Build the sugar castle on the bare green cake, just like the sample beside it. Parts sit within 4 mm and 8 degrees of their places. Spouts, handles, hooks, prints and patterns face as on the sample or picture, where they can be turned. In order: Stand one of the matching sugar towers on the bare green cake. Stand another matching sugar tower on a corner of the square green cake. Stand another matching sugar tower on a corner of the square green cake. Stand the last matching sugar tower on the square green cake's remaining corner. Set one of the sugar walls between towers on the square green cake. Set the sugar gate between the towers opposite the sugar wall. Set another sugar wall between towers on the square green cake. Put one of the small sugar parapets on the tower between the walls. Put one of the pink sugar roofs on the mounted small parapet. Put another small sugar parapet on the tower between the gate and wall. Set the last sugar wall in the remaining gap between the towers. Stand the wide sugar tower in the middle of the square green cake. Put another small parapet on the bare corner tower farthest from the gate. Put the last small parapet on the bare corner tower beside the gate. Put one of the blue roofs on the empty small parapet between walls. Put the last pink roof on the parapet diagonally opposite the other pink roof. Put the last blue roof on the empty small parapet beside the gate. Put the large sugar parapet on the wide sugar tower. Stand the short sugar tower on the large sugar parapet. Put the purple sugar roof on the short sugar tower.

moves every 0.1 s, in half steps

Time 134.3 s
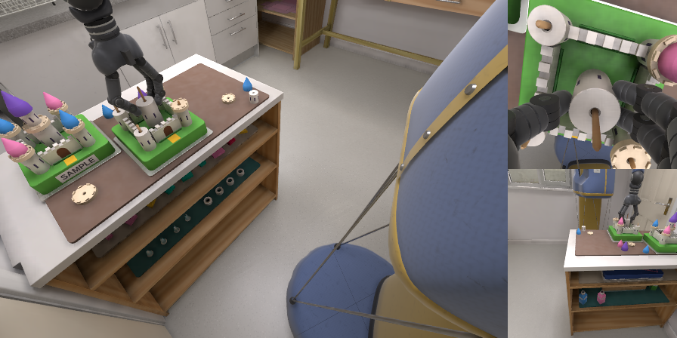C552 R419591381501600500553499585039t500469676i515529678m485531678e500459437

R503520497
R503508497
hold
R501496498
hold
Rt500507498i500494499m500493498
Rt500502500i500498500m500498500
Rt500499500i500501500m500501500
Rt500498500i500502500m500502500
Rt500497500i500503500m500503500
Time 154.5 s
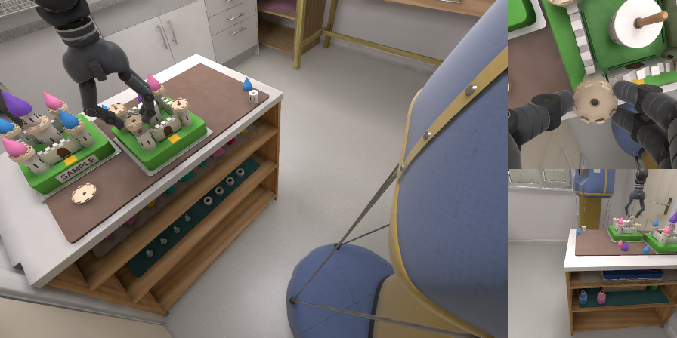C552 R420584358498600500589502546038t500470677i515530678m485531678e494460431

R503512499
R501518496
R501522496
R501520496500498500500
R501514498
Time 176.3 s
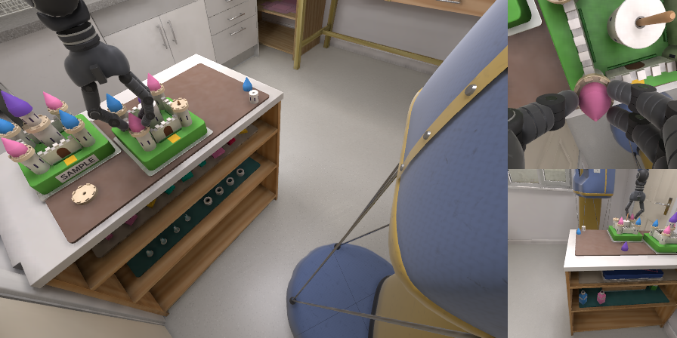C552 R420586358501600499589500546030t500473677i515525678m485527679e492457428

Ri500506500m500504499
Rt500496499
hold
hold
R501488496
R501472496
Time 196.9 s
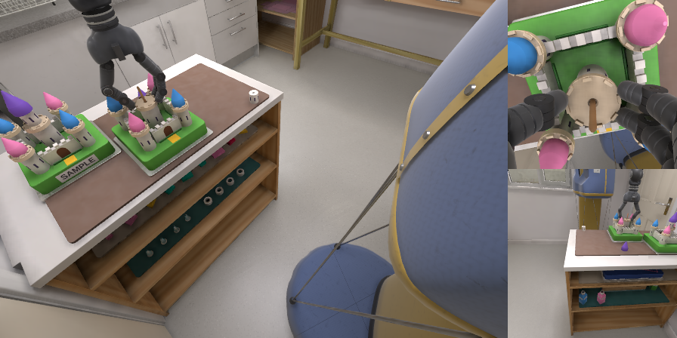C552 R420586381500600499586501552049t500463676i515534678m485536678e502458440

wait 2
Rt500505499i500497499m500496499
Rt500499500i500499500m500499500
Rt500498500i500501500m500501500
Rt500497500i500503500m500503500
Rt500497500i500504500m500504500
Rt500496500i500506500m500505500
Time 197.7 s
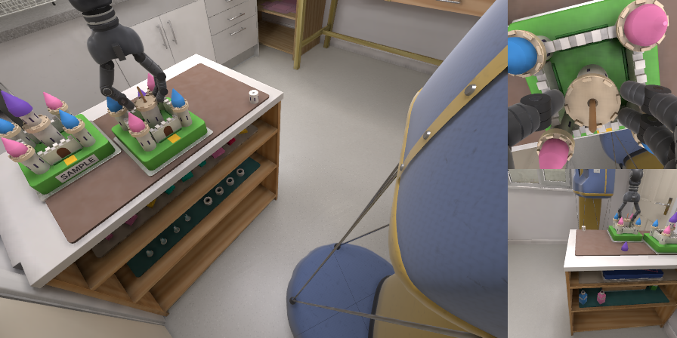C552 R420586381500600499586501552057t500459676i515538678m485539678e502458440

Rm500503500
hold
R501490498
R501474498e503486499
R506450500e512470502
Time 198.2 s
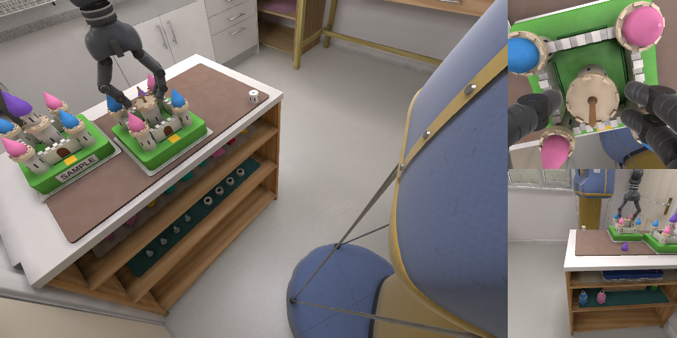C552 R420583381500600499586501552062t500457676i515541678m485541678e503457440

R518424504e526456509
R539418516e545456524
R561426532e562460541
R580448543e575470551
R591470548
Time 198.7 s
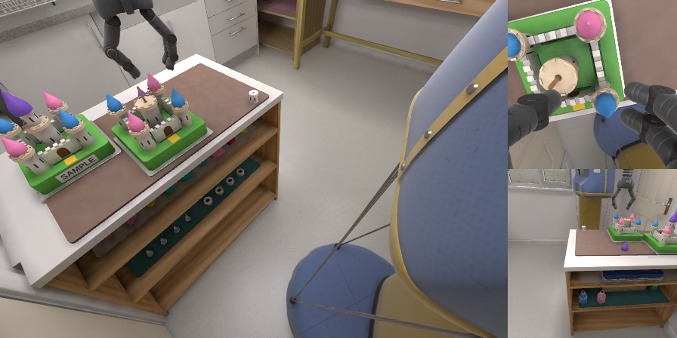C552 R434566389499600499586501552062t500457676i515542678m485541678e517445448

R595484550
R597492550501498498500
R597496549
R597498549e592504551
R597502549e594506547
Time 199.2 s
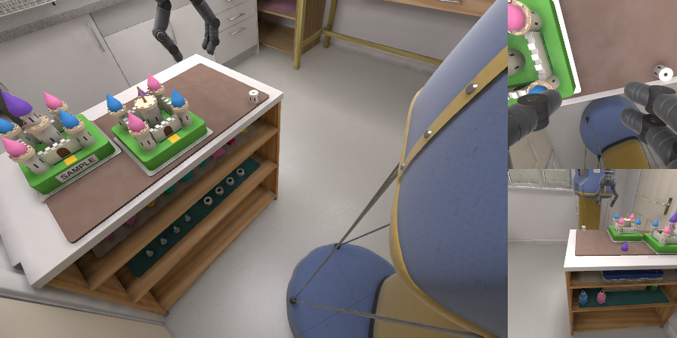C552 R459565403499600499585501553062t500457676i515542678m485541678e541445463

R597508549e596514546
R594522547e592526545
R590534546e589534541
R583550541e580542538
R574566536e565546531
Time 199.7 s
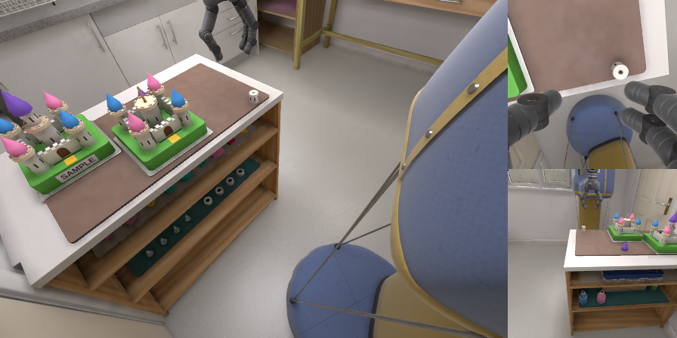C552 R482575416499600499585501552062t500457676i515542678m485541678e564451474

R562580530
R547592523
R533598516502500501500
R522600510e499556510
R514584503e499554510
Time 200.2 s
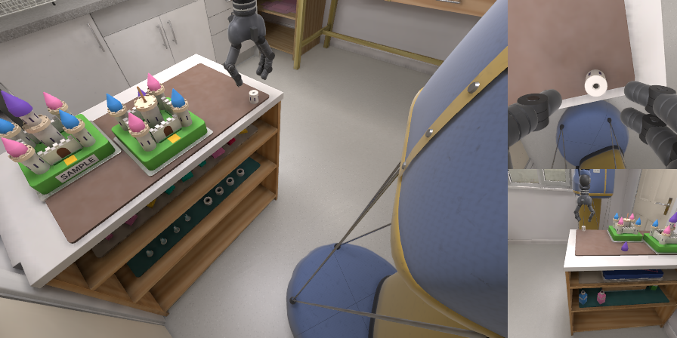C552 R492600422500600500585500553062t500457676i515542678m485541678e570465479

R506558500e505560510
R504532499e510550508
R501512498e511528506
hold
hold
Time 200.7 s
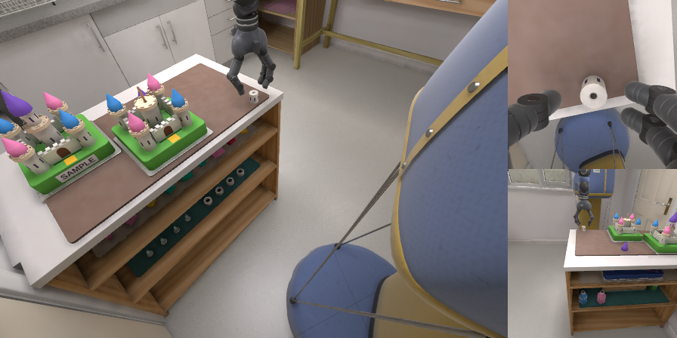C552 R492606422499600500585501552062t500457676i515542678m485541678e571474480

hold
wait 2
R501496496
R499496496
hold
hold
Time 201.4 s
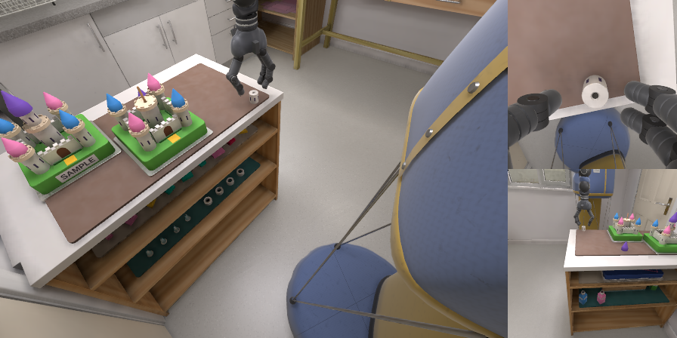C552 R492606422499600500585501552062t500457676i515542678m485541678e570474480

hold
R503506499t500508500i500492500m500491500
R503516499t500512500i500489500m500488500
R501528498t500512500i500488500m500488500
R499532497t500502500i500498500m500498500
R501528498t500505499i500496500m500496499
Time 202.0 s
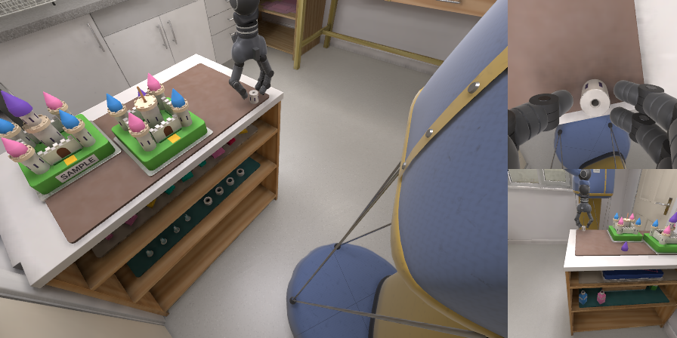C552 R492612422500600500585501552039t500469676i515531678m485530678e569477480

R503518497t500501500i500500501m500499500
R501506496t500505499i500497499m500496499
Rt500500501i500498500m500499500
Rt500502500i500497500m500498500
R501498498t500499501i500499501m500501501
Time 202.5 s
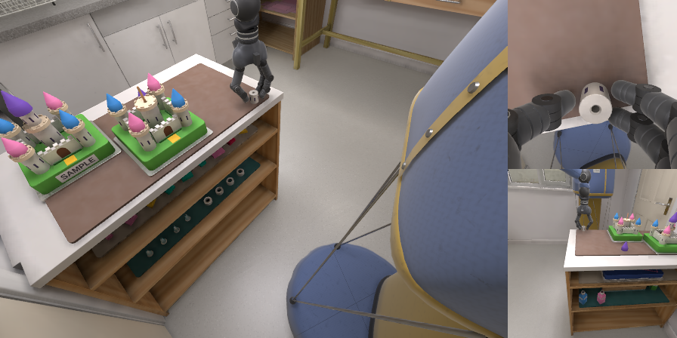C552 R492615422499600500585501552034t500471676i515528678m485528678e568479480

Rt500503500i500497500m500497500
Rt500504500i500495500m500495500
Rt500505500i500495500
Rt500505500i500495500m500495500
Rt500505500i500495500m500495500
Rt500499500i500495500m500499500
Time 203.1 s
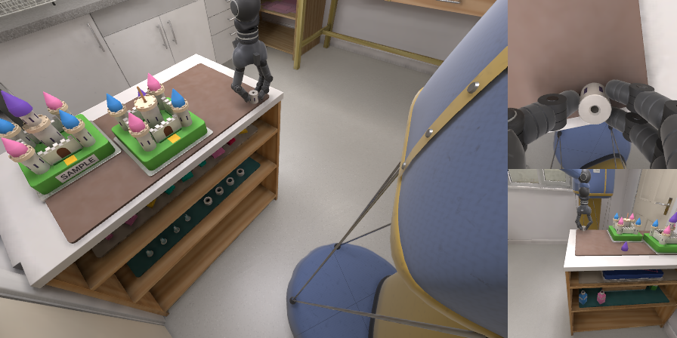C552 R492615422499600500585501552023t500477677i515522678m485523678e568479480

Rt500502499i500499499m500498499
Rt500506498i500497499m500496499
Rt500510497i500495498m500494498
Rt500508497i500496498m500495498
R501494498t500507498i500495498m500494498
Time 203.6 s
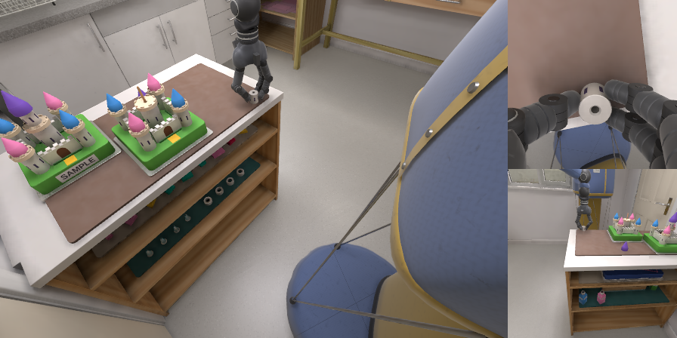C552 R492615422499600500585501552021t500478676i515521678m485522678e568479480

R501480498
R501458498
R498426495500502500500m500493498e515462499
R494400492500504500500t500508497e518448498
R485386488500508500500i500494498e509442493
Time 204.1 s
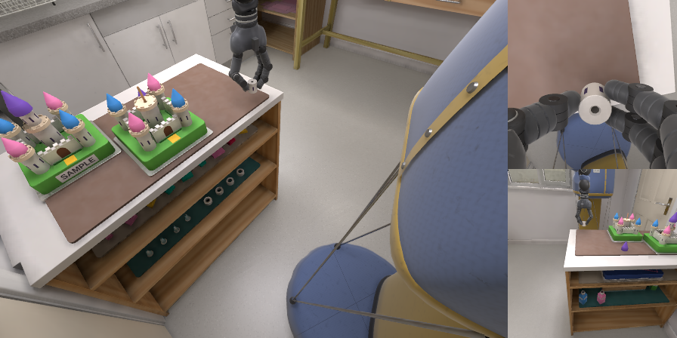C552 R491601422499600500586501551021t500478676i515521678m485522678e572471480

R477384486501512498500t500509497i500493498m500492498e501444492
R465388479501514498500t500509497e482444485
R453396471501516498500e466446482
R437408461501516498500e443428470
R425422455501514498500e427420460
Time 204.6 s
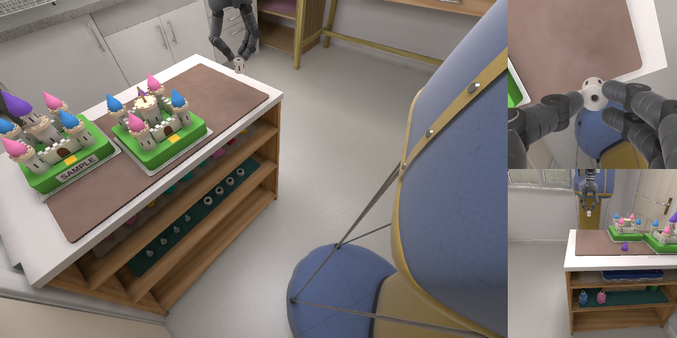C552 R481574416499600500592501540011t500483674i515517676m485518677e565455476

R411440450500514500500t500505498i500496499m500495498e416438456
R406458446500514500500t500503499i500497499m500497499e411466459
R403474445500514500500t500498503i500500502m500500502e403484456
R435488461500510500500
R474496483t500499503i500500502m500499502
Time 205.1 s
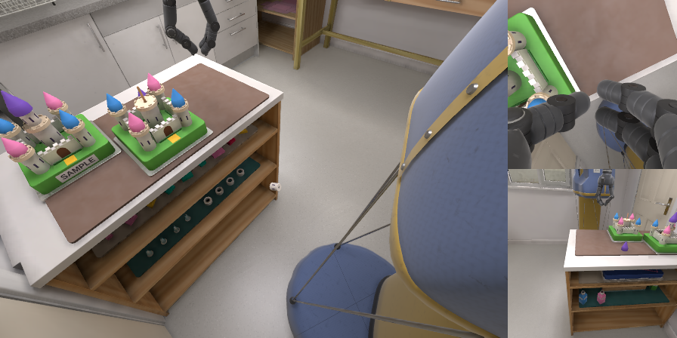C552 R459565403500600500596500529006t500485675i515514677m485514677e542444464

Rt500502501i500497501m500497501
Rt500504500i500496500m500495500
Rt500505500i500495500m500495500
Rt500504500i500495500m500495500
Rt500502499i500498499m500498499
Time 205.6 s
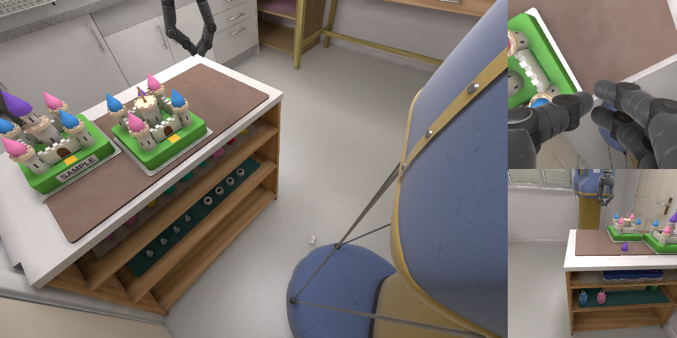C552 R459565403500600500596500529000t500490676i515509678m485509678e542445464

Rt500506498i500495498m500495498
Rt500509496i500493497m500493497
Rm500493498
Rt500504499i500497499m500496499
Rt500499500i500500501m500499500
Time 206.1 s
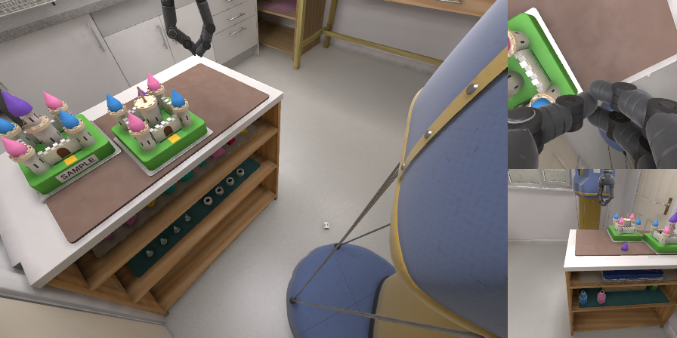C552 R459565403500600500596500529000t500494675i515506677m485506677e542445464

Rm500501500
Rt500495501i500505501m500505501
Rt500486501i500515501m500515501
Rt500480501i500520500m500520500
Rt500483500i500517500m500517500
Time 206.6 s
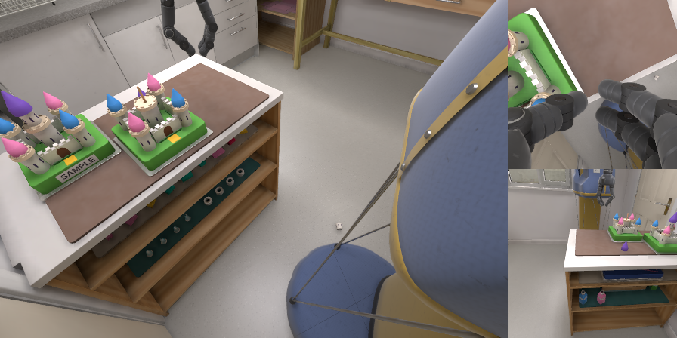C552 R459565403500600500596500529016t500480677i515519678m485518678e542445464

hold
hold
hold
hold
hold
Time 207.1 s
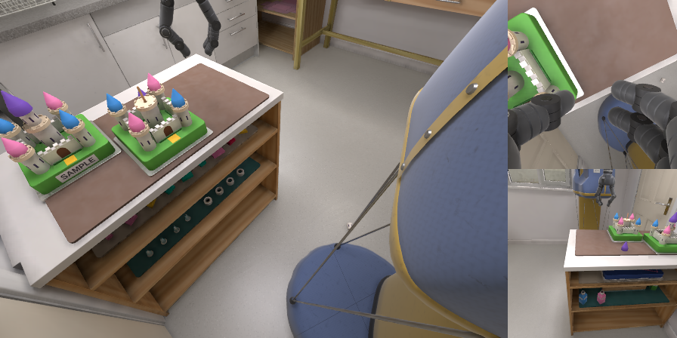C552 R459565403500600500596500529035t500470676i515528678m485528678e542445464

hold
hold
hold
hold
hold
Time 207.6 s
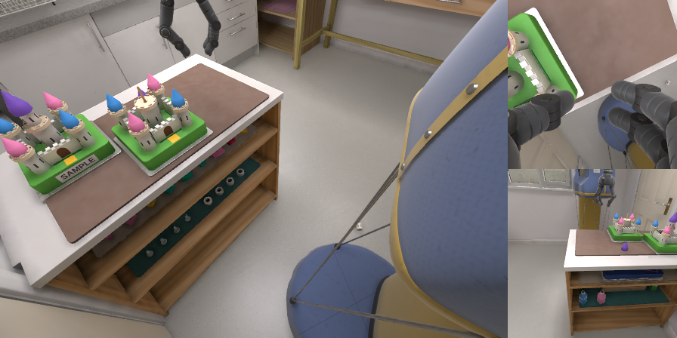C552 R459565403500600500596500529035t500470676i515528678m485528678e542445464

hold
hold
hold
hold
hold
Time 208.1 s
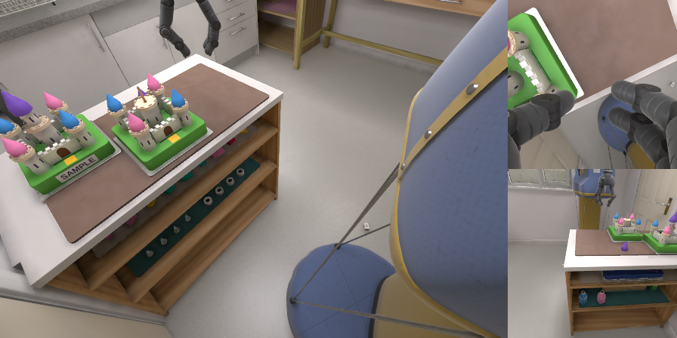C552 R459565403500600500596500529035t500470676i515528678m485528678e542445464

hold
hold
hold
hold
hold
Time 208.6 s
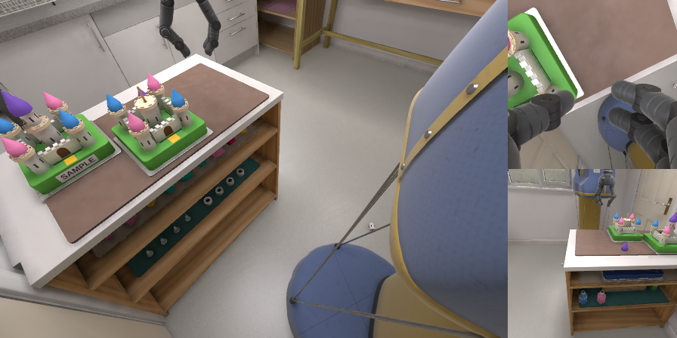C552 R459565403500600500596500529035t500470676i515528678m485528678e542445464

hold
hold
hold
hold
hold
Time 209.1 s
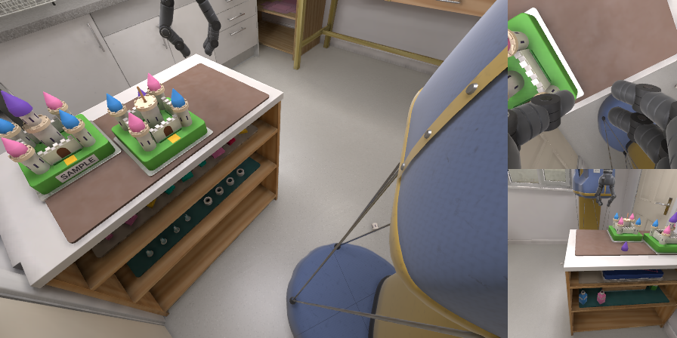C552 R459565403500600500596500529035t500470676i515528678m485528678e542445464

hold
hold
hold
hold
hold
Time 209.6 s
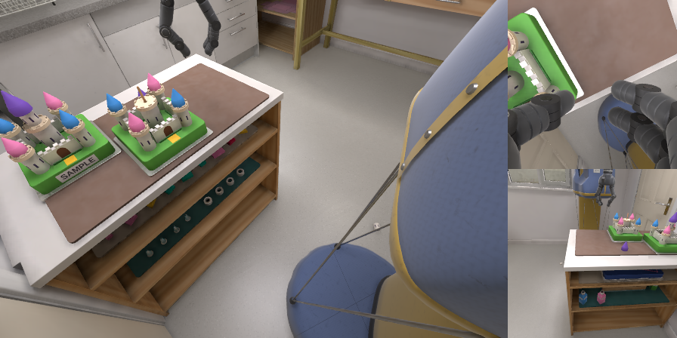C552 R459565403500600500596500529035t500470676i515528678m485528678e542445464

hold
R516498503498506499500t500497500i500503500m500504500
R533498514496512499500t500496500i500504500
R561502525494522500500i500503500
R582506533490530499500
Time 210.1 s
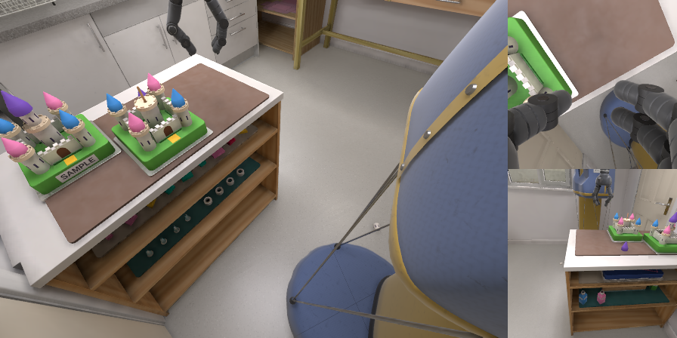C552 R465565406500600497598501520042t500467676i515532678m485532678e550447468

R598512536488536498500e616538549
R601516533487536495500e620538544
R600520528487536495500
R601522526487538494500
R602528525488538492500
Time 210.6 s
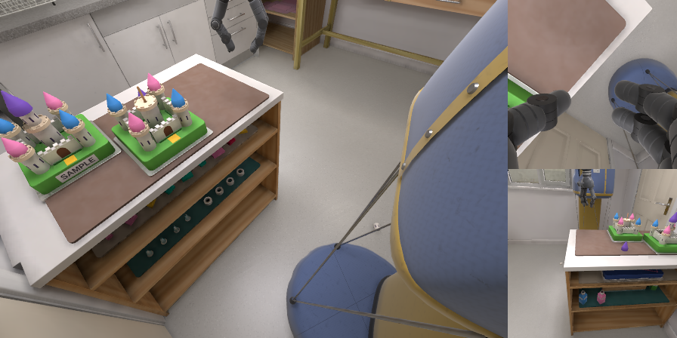C552 R491570416500599486599498487043t500466676i515532678m485532678e582458480

R601530520488536492500
R600534518488536492500e623552513
R601536514489536490500
R600538511487536489500
R600540509487536489500
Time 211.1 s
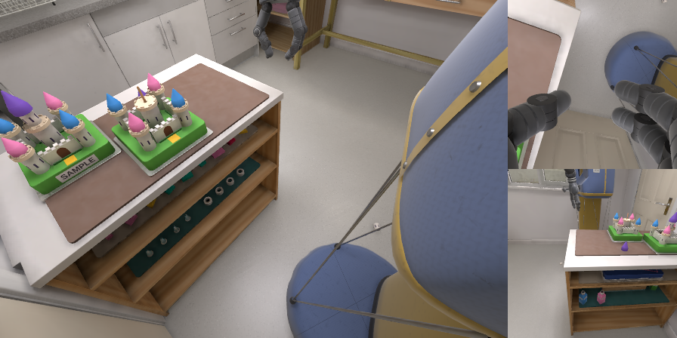C552 R517580421501597475589488456043t500466676i515532678m485532678e614472483

R599542509487536487500
R598544504488534485500
R597546502488534485500
R597548502488534485500
R596550499488534485500
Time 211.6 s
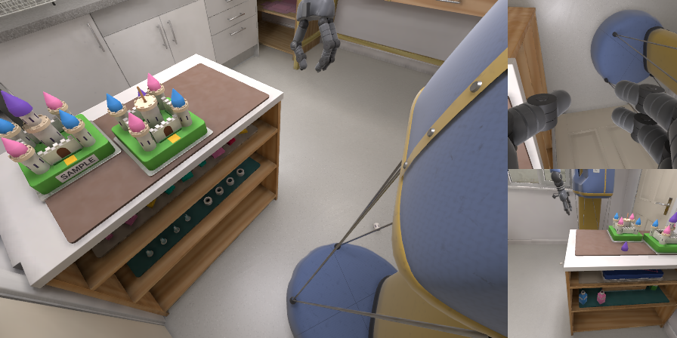C552 R543592423502593463569472433043t500466676i515532678m485532678e644487477

R594552497489534483500
R593554494489534483500
R591556493489534483500e587540456
R589556493489532482500e578538457
R588556490489532482500
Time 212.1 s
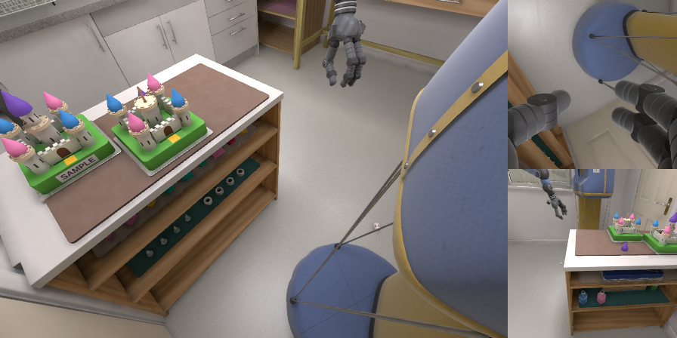C552 R567607422502588453540456420043t500466676i515532678m485532678e668497467

R589558488490532480500
R589562486488532479500
R587562486488530479500e550514465
R586562483489530477500e543514468
R582562482491530478500e534508474
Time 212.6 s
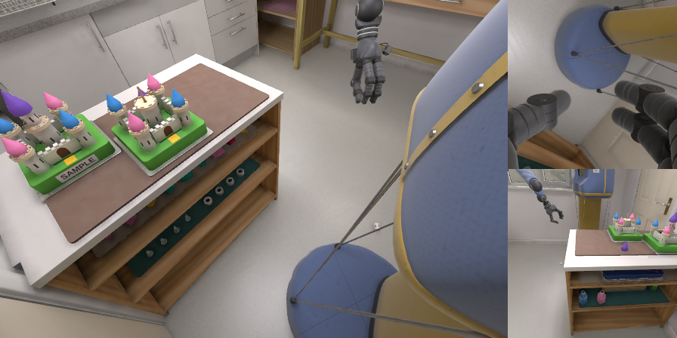C552 R590623419503582442507442419043t500466676i515532678m485532678e682502457

R581564481491530478500e523500483
R583568480490528475500e517500487
R579566479490528475500e509504493
R569558479491524478500
R557550482494520481500e482486515
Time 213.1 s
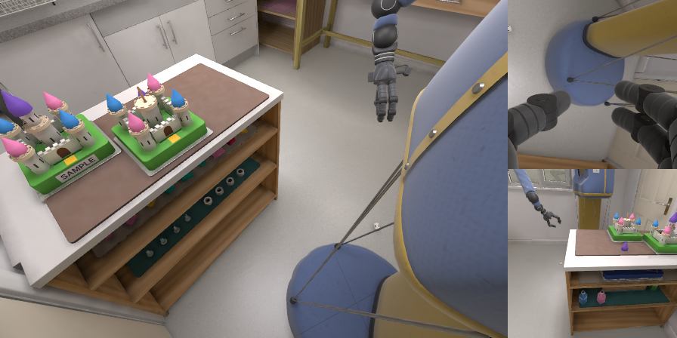C552 R610641415504575433474436427043t500466676i515532678m485532678e686502454

R550546483495518484500e464474530
R548544483495518484500e450472540
R548546483493516483500e441476541
R548546483493516483500e437486542
R546546482494518481500e433496540
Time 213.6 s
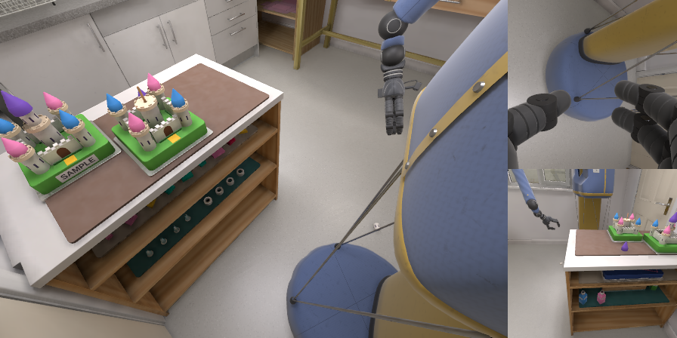C552 R623654410504569428453438437043t500466676i515532678m485532678e673497464

R548548478494518481500
R548550478494518481500
R550554477495518479500
R551556475495518479500
R550558473493518478500
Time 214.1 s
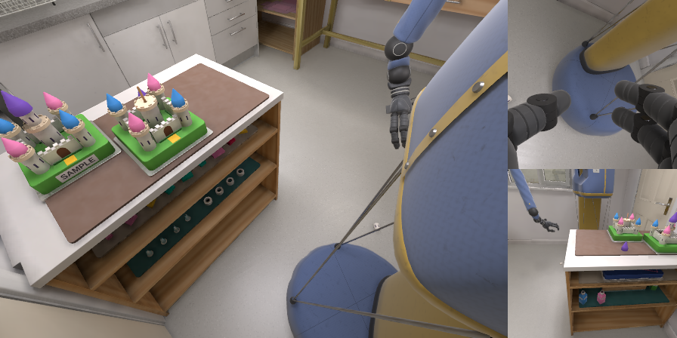C552 R635668404505563423433445451043t500466676i515532678m485532678e654502473

R550562471493518477500
R550564471494518475500
R548564470494518475500
R545564469494518475500
R543566466494516475500
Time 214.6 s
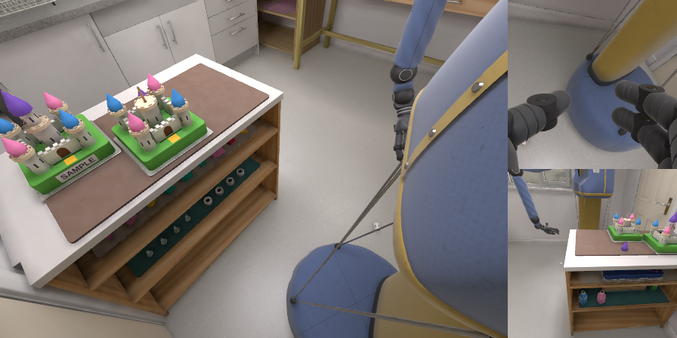C552 R647686397505556417415459467043t500466676i515532678m485532678e637521476

R544568464494516475500
R537564466493514477500
R528548474496512482500e498570476
R517528482498508489500e508544482
R510510491e508520490
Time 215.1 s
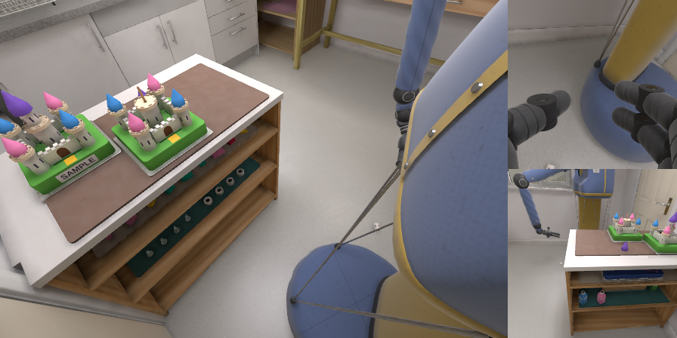C552 R656700389505549413406474480043t500466676i515532678m485532678e633540471

Re501508496
hold
R500498500
hold
hold
R502500501
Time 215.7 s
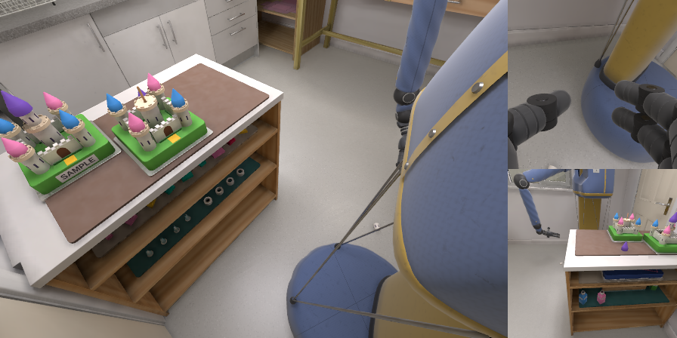C552 R656700389505549413405474480043t500466676i515532678m485532678e633541470

R501500503
hold
hold
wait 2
R501502498
R501510498e499516497
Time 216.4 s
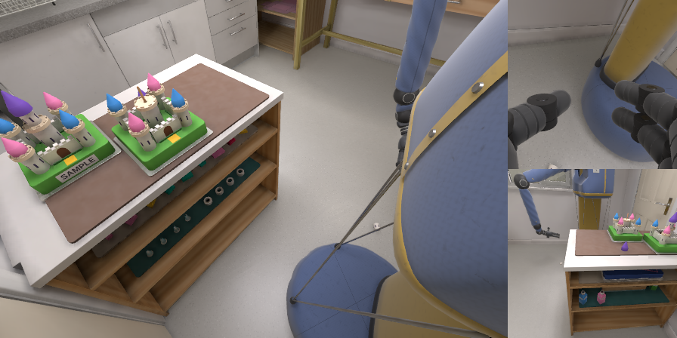C552 R656701389505549413405474480043t500466676i515532678m485532678e633541470

R501516498e498524499
R501522498e498530499
R501528498e498536499
R501536498e499544497
R501542498e499550497
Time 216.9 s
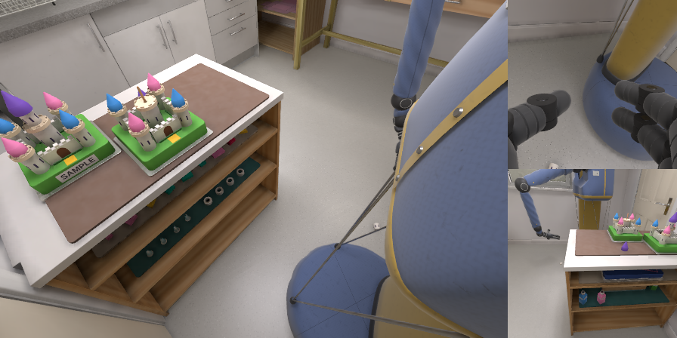C552 R656708389505549413405474480043t500466676i515532678m485532678e633549470

R500546500e497554497
R499554497e496560494
R501550498e496556494
R501538498e499546497
R500534500e500540500
